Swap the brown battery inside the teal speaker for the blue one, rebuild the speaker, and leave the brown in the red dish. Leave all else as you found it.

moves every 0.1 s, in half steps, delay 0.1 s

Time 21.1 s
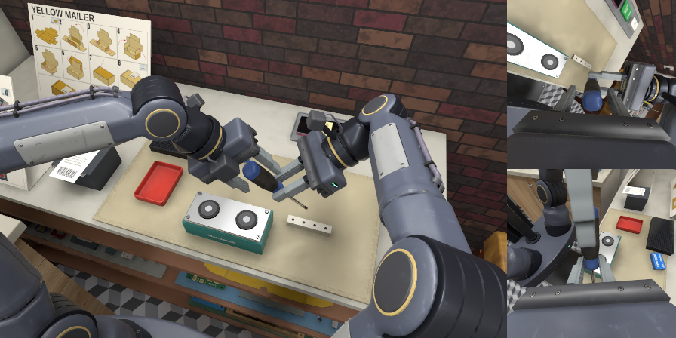C552 R503634346422562488485501599026e537578277 L499624345557582508581442512060e391572314

L512516499
hold
hold
L498498497500500500460
L499498498500500500460
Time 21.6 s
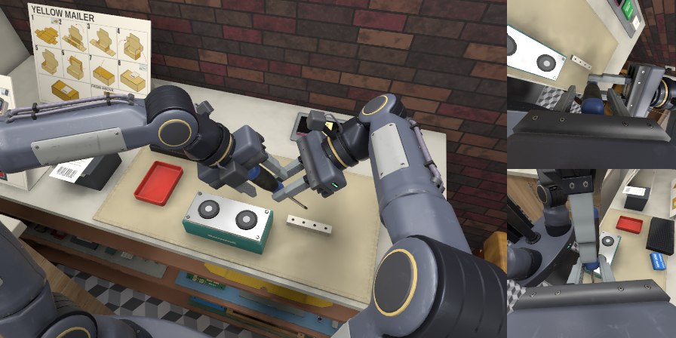C552 R503634346422562488485501599026e537578277 L502628345557582508581442512060e394573317

L499498498500500500460
hold
L499498498500500500460
L499498498500500500469
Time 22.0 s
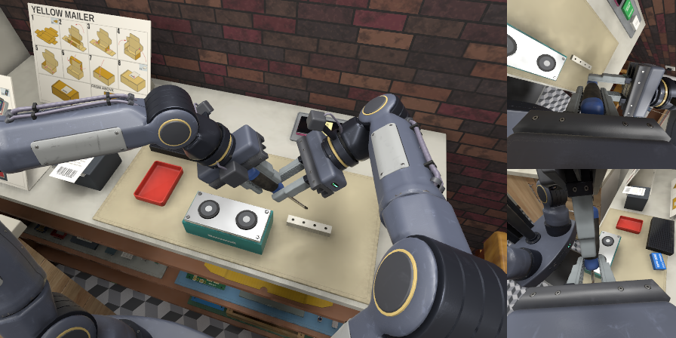C552 R503634346422562488485501599026e537578277 L502627345557582508581442512029e394573317

hold
hold
hold
hold
R499500498500500500519
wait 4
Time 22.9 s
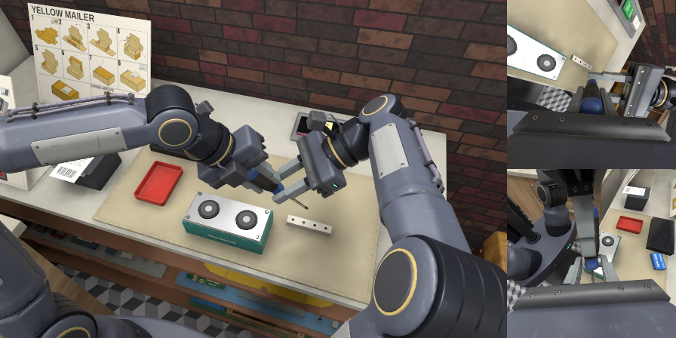C552 R503634346422562488485501599042e537578277 L502627345557582508581442512029e394573317

hold
R507492500500500500525
R520482501
R536476502500502500540
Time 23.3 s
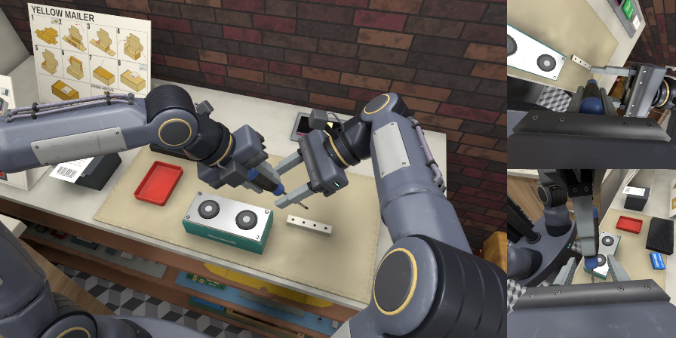C552 R505633346422562488485501599067e537578277 L502627345557582508581442512029e394573317

R549476505502506499540
R541504503502514499500 L489498502499500506500
R509550496500522500500 L472496509498500518500
R485580493501526502500 L461494514497500527500
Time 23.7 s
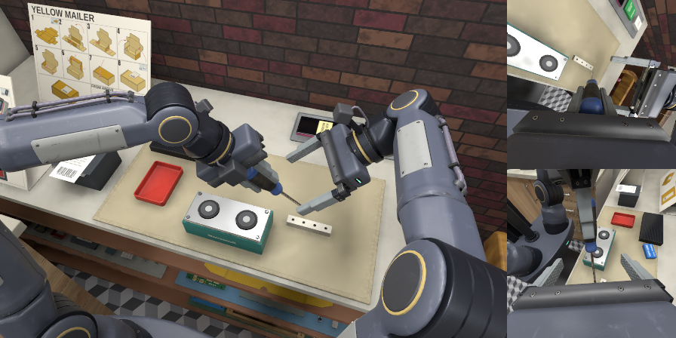C552 R513633347422562495493500600110e539579276 L500627345554584507583445513029e394573317

R478590493501528502500 L455492519497500531500
R478588493501528502500 L452490518497500534500
R480590492501528502500 L452488518495500535500
R482586491501526504500 L454490517495500535500
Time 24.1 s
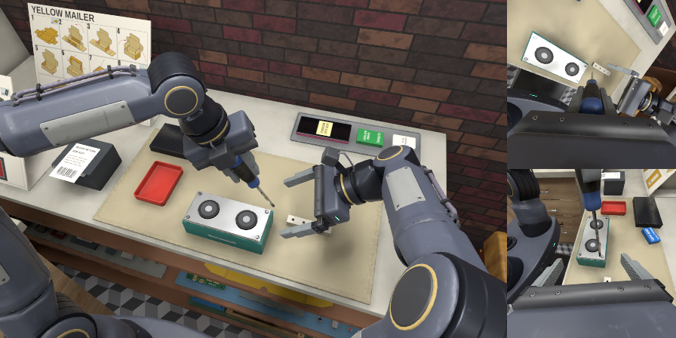C552 R509652345421561512514500599110e540578272 L490626350532595504594468514029e397573320

R482582491502524506500 L452490518497500534500
R485570493501520504500 L454490517495500532500
R489552495499514503500 L457490515496500529500
R493530497 L469492512498500521500
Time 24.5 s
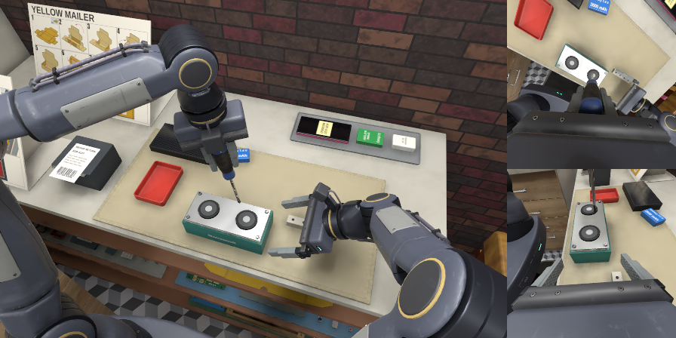C552 R505670344422557526532500595110e543580275 L479623354505600500599495515029e404575325

R496512498500502500500 L486494505500500510500
hold
L499498498
hold
hold
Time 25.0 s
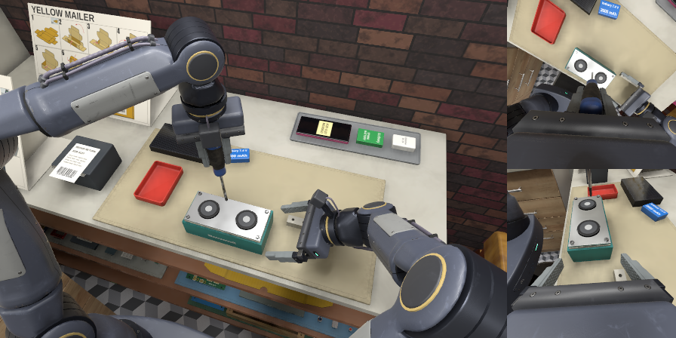C552 R505672344422557526532500595110e544581276 L478623355501600500599499515029e405575326

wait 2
R485506503 L485502496500512500500
R470516506 L474506494500524500500
R460522508502500499500 L467508494500532500500
R461524510 L464506493500534500500
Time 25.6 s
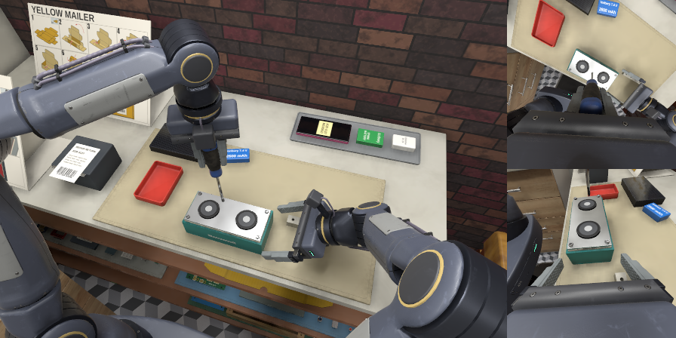C552 R502674345422557526532500595110e544582277 L475624355501600500600499506029e403575325

R465522509 L465506492500534500500
R471518508 L465506492501534502500
R483510504 L465508492499534503500
L465508492498534501500
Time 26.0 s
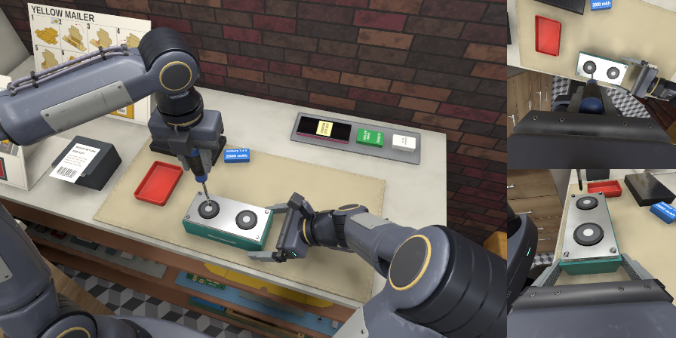C552 R494679347423557527532500595110e544584283 L468626354500600500598500479029e396574321

L467506494500532500500
L472504495500528500500
L485502496500516500500
hold
